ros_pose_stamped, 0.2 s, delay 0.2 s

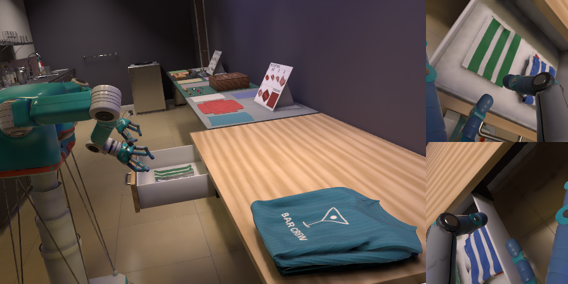R 443 -143 872, 83 2 -55, -55 0 -83, 34, tips 0 -23 123, 93 0 111, 0 24 123, -95 0 110. L 391 330 860, 67 -12 -73, 72 -10 68, 20, tips 0 18 121, 94 0 110, 0 -15 120, -93 0 112. Base. Camera 500 -1601 1357, 13 95 -29, 98 -17 -11
right_pose: {position: {x: 0.4433, y: -0.1432, z: 0.8724}, orientation: {x: -0.624, y: 0.621, z: -0.330, w: 0.341}}
right_gripper: {position: 0.0342}
right_thumb: {thumb_x: 0.0000, thumb_y: -0.0235, thumb_z: 0.1231}
right_index: {index_x: 0.0931, index_y: 0.0000, index_z: 0.1113}
right_middle: {middle_x: 0.0000, middle_y: 0.0241, middle_z: 0.1235}
right_ring: {ring_x: -0.0949, ring_y: 0.0000, ring_z: 0.1097}
left_pose: {position: {x: 0.3909, y: 0.3297, z: 0.8595}, orientation: {x: 0.706, y: 0.606, z: 0.232, w: 0.285}}
left_gripper: {position: 0.0201}
left_thumb: {thumb_x: 0.0000, thumb_y: 0.0180, thumb_z: 0.1212}
left_index: {index_x: 0.0941, index_y: 0.0000, index_z: 0.1105}
left_middle: {middle_x: 0.0000, middle_y: -0.0155, middle_z: 0.1203}
left_ring: {ring_x: -0.0929, ring_y: 0.0000, ring_z: 0.1115}
base: {forward: 0.0000, left: 0.0000, turn_left: 0.000}

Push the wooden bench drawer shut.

right_pose: {position: {x: 0.4435, y: -0.1433, z: 0.8722}, orientation: {x: -0.624, y: 0.621, z: -0.330, w: 0.341}}
right_gripper: {position: 0.0343}
right_thumb: {thumb_x: 0.0000, thumb_y: -0.0236, thumb_z: 0.1231}
right_index: {index_x: 0.0967, index_y: 0.0000, index_z: 0.1076}
right_middle: {middle_x: 0.0000, middle_y: 0.0238, middle_z: 0.1234}
right_ring: {ring_x: -0.0969, ring_y: 0.0000, ring_z: 0.1078}
left_pose: {position: {x: 0.3396, y: 0.3357, z: 0.8264}, orientation: {x: 0.716, y: 0.537, z: 0.263, w: 0.360}}
left_gripper: {position: 0.0147}
left_thumb: {thumb_x: 0.0000, thumb_y: 0.0146, thumb_z: 0.1212}
left_index: {index_x: 0.0962, index_y: 0.0000, index_z: 0.1085}
left_middle: {middle_x: 0.0000, middle_y: -0.0115, middle_z: 0.1199}
left_ring: {ring_x: -0.0961, ring_y: 0.0000, ring_z: 0.1084}
